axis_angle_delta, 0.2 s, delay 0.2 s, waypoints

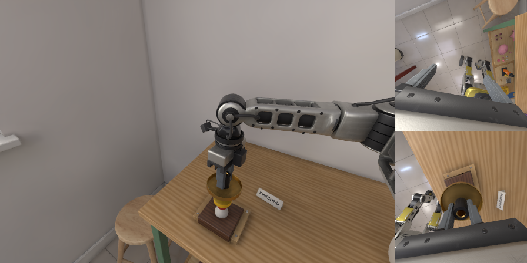R 409 -266 170, 0 0 -100, 43 -90 0, 29. L 284 259 359, 0 0 -100, 0 -100 0, 110. Base. Camera 122 -40 519, 79 -39 -48, -44 -90 0

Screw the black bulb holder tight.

right position: 0.1 0.0 0.0; rotation: -0.01 0.00 -1.00 28.2; gripper: 1.9
left position: 0.0 0.0 0.0
base: 0.0 0.0 0.0
